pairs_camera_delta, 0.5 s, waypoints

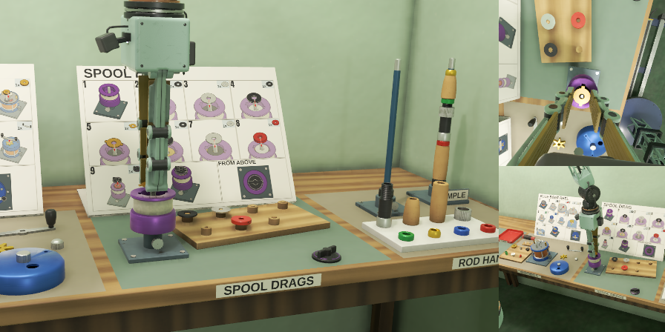R -152 10 1044, -4 97 23, 36 23 -90, 34. Camera 1170, 4 -97 -23

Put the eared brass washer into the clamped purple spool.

position x=-1 y=+7 z=+1 rotation rx=+0.1 ry=+0.0 rz=+0.0 grip=+12
